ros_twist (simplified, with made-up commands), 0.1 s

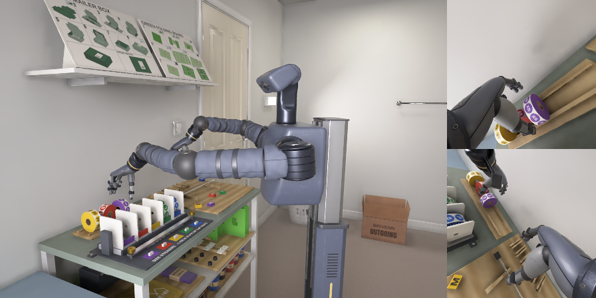R 479 -332 193, 0 0 -100, 100 -1 0, 90, tips 15 -6 124, 24 99 126, 7 99 125, -10 40 66, -21 39 59. L 698 -140 111, 16 12 -98, -88 47 -8, 87, tips 15 4 125, 24 -98 125, 6 -98 125, -10 -40 66, -22 -39 59. Base. Camera 300 1069 492, -2 -99 -16, -100 2 0

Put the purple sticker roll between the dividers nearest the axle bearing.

right_twist: {linear: {x: 0.000, y: 0.000, z: 0.000}, angular: {x: 0.00, y: 0.00, z: 0.00}}
right_gripper: {position: 0.090}
right_thumb: {thumb_x: 0.000, thumb_y: 0.000, thumb_z: 0.000}
right_index: {index_x: 0.000, index_y: 0.000, index_z: 0.000}
right_middle: {middle_x: 0.000, middle_y: 0.000, middle_z: 0.000}
right_ring: {ring_x: 0.000, ring_y: 0.000, ring_z: 0.000}
right_little: {little_x: 0.000, little_y: 0.000, little_z: 0.000}
left_twist: {linear: {x: 0.004, y: 0.001, z: -0.005}, angular: {x: 0.00, y: 0.00, z: 0.00}}
left_gripper: {position: 0.087}
left_thumb: {thumb_x: 0.000, thumb_y: 0.000, thumb_z: 0.000}
left_index: {index_x: 0.000, index_y: 0.000, index_z: 0.000}
left_middle: {middle_x: 0.000, middle_y: 0.000, middle_z: 0.000}
left_ring: {ring_x: 0.000, ring_y: 0.000, ring_z: 0.000}
left_little: {little_x: 0.000, little_y: 0.000, little_z: 0.000}
cmd_vel: {linear: {x: 0.000, y: 0.000}, angular: {z: 0.00}}
